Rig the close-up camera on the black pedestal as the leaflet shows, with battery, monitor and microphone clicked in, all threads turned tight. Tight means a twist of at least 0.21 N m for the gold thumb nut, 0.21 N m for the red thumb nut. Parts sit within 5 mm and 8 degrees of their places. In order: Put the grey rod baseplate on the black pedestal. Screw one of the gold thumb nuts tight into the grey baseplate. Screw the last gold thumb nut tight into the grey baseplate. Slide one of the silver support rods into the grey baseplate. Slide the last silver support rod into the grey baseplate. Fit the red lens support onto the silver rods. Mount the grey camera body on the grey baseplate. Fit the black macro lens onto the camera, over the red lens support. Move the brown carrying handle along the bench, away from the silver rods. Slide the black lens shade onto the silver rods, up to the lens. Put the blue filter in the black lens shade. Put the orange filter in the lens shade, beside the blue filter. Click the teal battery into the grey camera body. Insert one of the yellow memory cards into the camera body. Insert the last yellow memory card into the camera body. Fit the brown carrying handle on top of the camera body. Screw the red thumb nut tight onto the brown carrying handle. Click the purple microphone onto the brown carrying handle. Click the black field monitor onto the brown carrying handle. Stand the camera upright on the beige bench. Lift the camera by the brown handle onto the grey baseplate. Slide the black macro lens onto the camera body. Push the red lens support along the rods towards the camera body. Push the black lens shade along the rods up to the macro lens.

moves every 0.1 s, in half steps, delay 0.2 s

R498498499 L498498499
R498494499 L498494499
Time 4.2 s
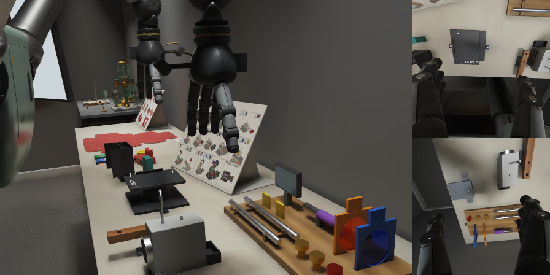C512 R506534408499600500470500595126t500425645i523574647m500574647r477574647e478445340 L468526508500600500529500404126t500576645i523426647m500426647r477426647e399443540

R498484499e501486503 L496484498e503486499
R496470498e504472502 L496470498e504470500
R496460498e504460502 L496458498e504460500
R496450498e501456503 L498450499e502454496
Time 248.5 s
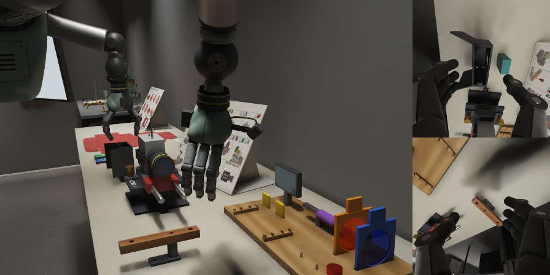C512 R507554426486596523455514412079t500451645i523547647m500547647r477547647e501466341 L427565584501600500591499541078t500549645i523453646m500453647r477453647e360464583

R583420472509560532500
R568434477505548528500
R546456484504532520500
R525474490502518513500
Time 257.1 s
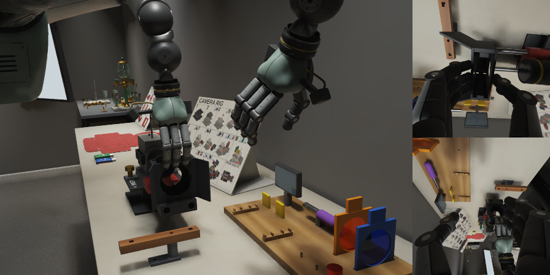C512 R530533419475588541414499450079t500451645i523548647m500547647r477547647e496463336 L483558465502600500465501594031t500526644i523477646m500477647r477477647e455451524

hold
L499498502500498500500
L500498503
L500498506497500500500
L501496508
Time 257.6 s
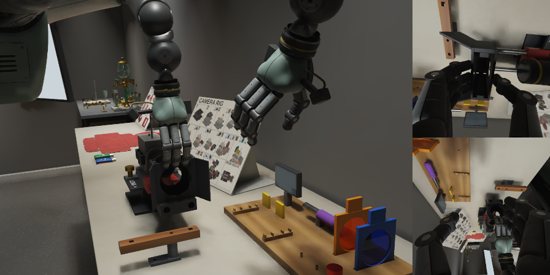C512 R530533419475588541414499450079t500451645i523548647m500547647r477547647e496463336 L483558465502600500464501593031t500526644i523477646m500477647r477477647e455451524

L498496509499500502500
L495496506
L496498505
L496498505
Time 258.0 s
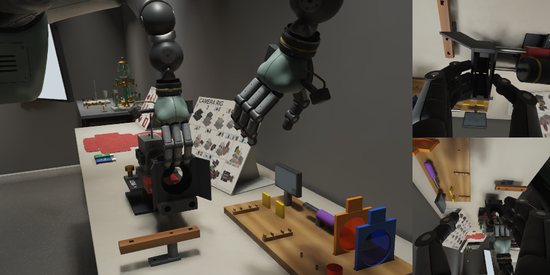C512 R530533419475588541414499450079t500451645i523548647m500547647r477547647e496463336 L483558467501600498464502593031t500526644i523477646m500477647r477477647e454452526

L495496506
L493496508
L493496508
L493498508
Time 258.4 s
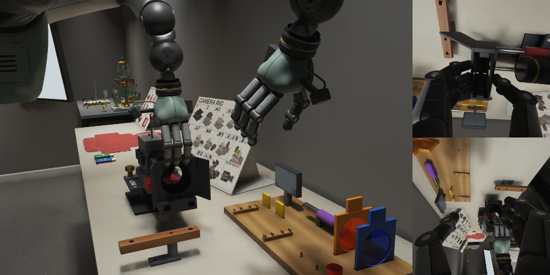C512 R530533419475588541414499450079t500451645i523548647m500547647r477547647e496464336 L483558468501600498464502593031t500526644i523477646m500477647r477477647e454451527

L495498506
hold
hold
hold
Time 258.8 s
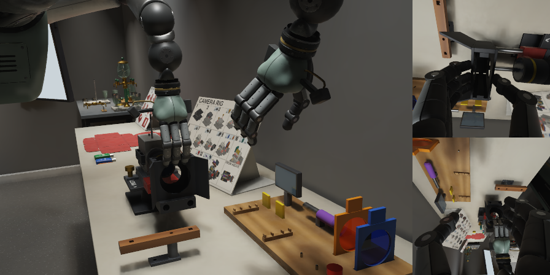C512 R530533419475588541414499450079t500451645i523548647m500547647r477547647e496463336 L482558469501600498464502593031t500526644i523477646m500477647r477477647e453451528

L496496507
L492496515
L489498522t500459477m500526489r500526489
L488498526
L488496529e489492522
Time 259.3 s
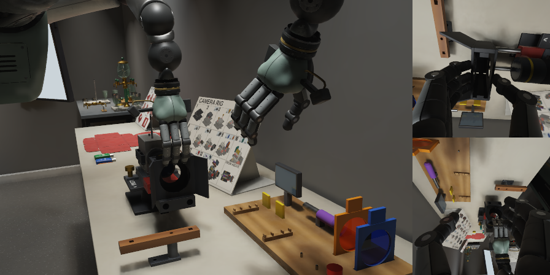C512 R530533419475588541414499450079t500451645i523548647m500547647r477547647e496464336 L482558471501600498464502593031t500526644i523477646m500477647r477477647e452451531

L485496529e489492519
L486496528e487494524
L486496528e489496519
L486496528
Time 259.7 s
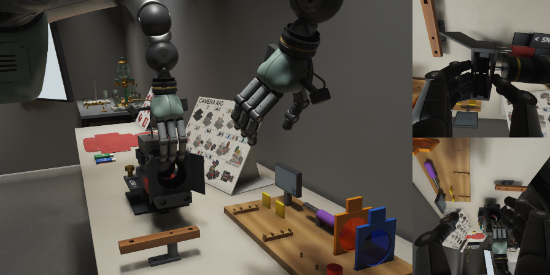C512 R530533419475588541414499450079t500451645i523548647m500547647r477547647e496463336 L479558478501600498464502593031t500526644i523477646m500477647r477477647e449450536

L488498526
L489498522
L491498516
L495496509
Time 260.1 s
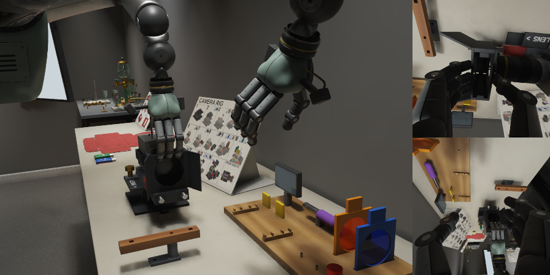C512 R530533419475588541414499450079t500451645i523548647m500547647r477547647e496463336 L477558483501600498464502593031t500526644i523477646m500477647r477477647e447449541

hold
L496498502
L496498502
Ri500501500m500501500r500501500
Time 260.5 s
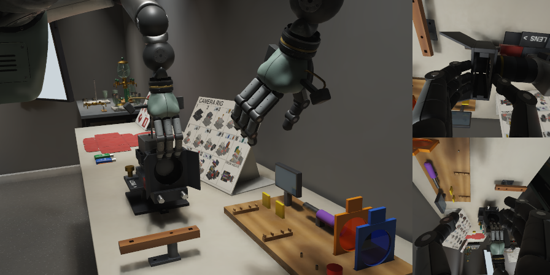C512 R530533419475588541414499450079t500451645i523548647m500547647r477547647e496463336 L477558484501600498464502593031t500526644i523477646m500477647r477477647e446449542

Rt500496501i500509500m500505501r500509500
Rt500487502i500522498m500513502r500524498
Rt500479501i500544489m500521501r500536494
Rt500480500i500541487m500521499r500543485
Rt500487499i500528488r500529487
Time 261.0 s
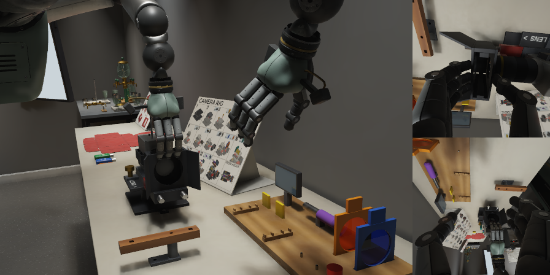C512 R530533419475588541414499450102t500440647i523570646m500560648r477569646e496463336 L477558484501600498464502593031t500526644i523477646m500477647r477477647e446449542

Rt500491498i500512492r500517489
Ri500507494r500509493
Ri500507494
hold
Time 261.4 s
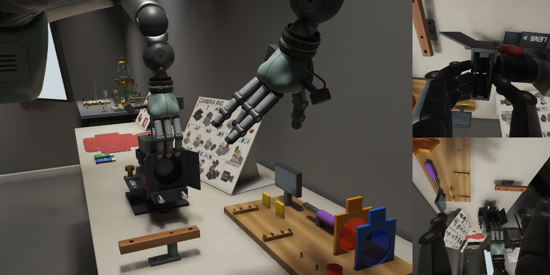C512 R530533419475588541414499450126t500426646i523596635m500573647r477599632e496463336 L477558484501600498464502593031t500526644i523477646m500477647r477477647e446449542

Ri500504496
R499498502t500502500m500499500 L496498502t500468486i500520493m500520493r500520493
R507504501497502497500t500505500m500495500 Lt500488497i500507498m500507498r500507498
R520510499493502496500t500508500m500492500 L496498502500498500500t500501500i500499500m500499500r500499500
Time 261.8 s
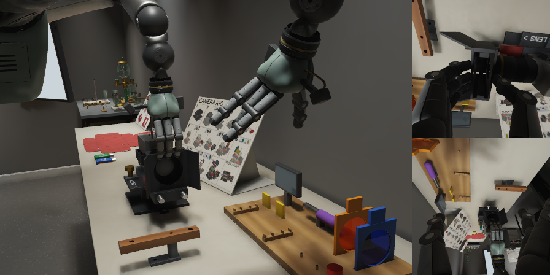C512 R531533419476588541413499450126t500426645i523602629m500573647r477603629e496463336 L477558484501600498464502593032t500526644i523477646m500477647r477477647e446449542

R544522498487504494500t500510500m500490500 L497498503500500500500
R568534498482506493500t500511500m500490500 Lt500501500
R593546496475510489500t500509500m500489500 Li500500499m500500499r500500499
R609554494469512486500t500507499m500490499 Lt500502500i500498500m500498500r500498500
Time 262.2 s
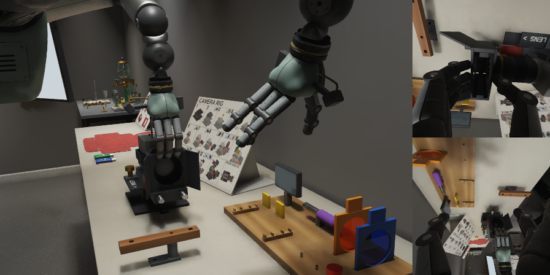C512 R541538418480592534412498452109t500435645i523602629m500562647r477603629e502462343 L477558484501600498464502593036t500528645i523474647m500474647r477474647e446449542

R617560493468512485500t500506499m500490499 L496494502t500507500i500493500m500492500r500492500
R614560494469512484500t500506500m500490500 L496490502t500511500i500488500m500488500r500488500
R600554495473510482500t500507500m500495500 L496484499t500513500i500488500m500487500r500487500
R582548494476510485500t500508500m500495500 L496476502t500513500i500488500m500489500r500489500
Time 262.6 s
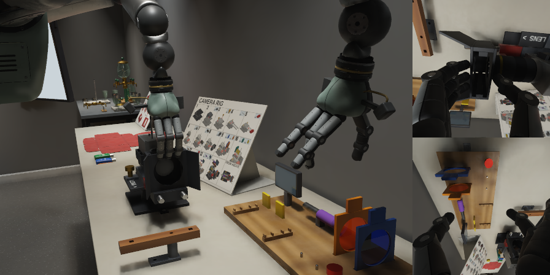C512 R566552417491599514408497461089t500443645i523603629m500550646r477603629e514461365 L477557485501600499464502593047t500533645i523469647m500468647r477468647e446449542

R555538495484508488500m500499500 L496468510498496499500t500512500i500489500m500490500r500490500
R531530498491504492500t500508500i500498502m500481498r500498501 L499464526498492499500t500510500i500491500m500491500r500491500
R511520499t500498500i500500501m500499500r500499500 L500462548496486499500t500506500i500494500
R500514500t500499500r500501499 L503460572493480496500e443480562
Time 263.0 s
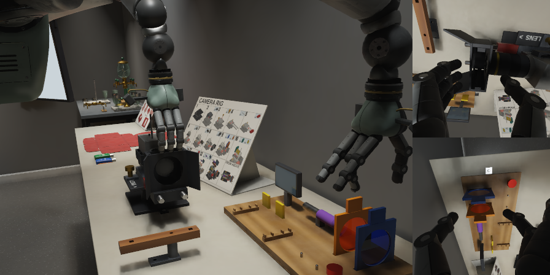C512 R580561415499600501406499466076t500450645i523602629m500543646r477602630e519465380 L477551487502600498462503592073t500547645i523455647m500455647r477455647e442445545

R497508500t500502500r500502499 L505460600491472495500e423486579
L501462620488464495500e407494586
R495500503i500502498 L492466628483458496500e388506588
L479468628480452496500e375516585
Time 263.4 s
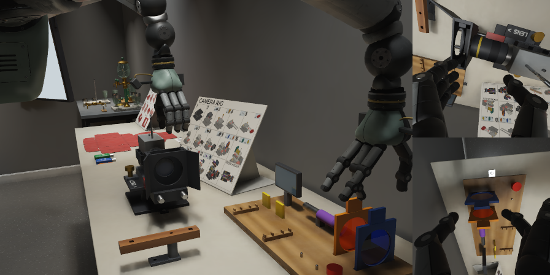C512 R581564415499600501406500466076t500451645i523601631m500545646r477603629e519466381 L479542508506599492443510582079t500549645i523453647m500452647r477452647e426442562

L459472626477444496500e361526578
L444476621474440499500e349534567
L431482618472440502500e347544550
R496496499 L421484614470442503500e355546530
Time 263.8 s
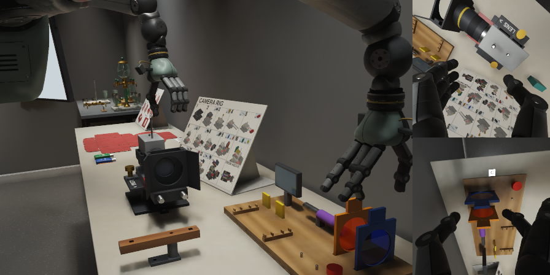C512 R581564416499600501406500466075t500453645i523601631m500545646r477603629e519467381 L471536536515596478416524549079t500549645i523452647m500452647r477452647e394447579

L417488608471446506500e365544515
L415490601472452508500e387542502
L425492583476462509500
L440494562482472508500
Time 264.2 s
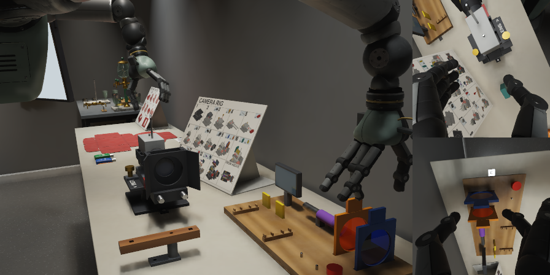C512 R580564416499600501406500466075t500453645i523601631m500545646r477603629e519467381 L452534562524590463404526502079t500549645i523452647m500452647r477452647e363457583

L458496543489482506500
R500500497 L476496524495490503500
L489496509497494503500
hold
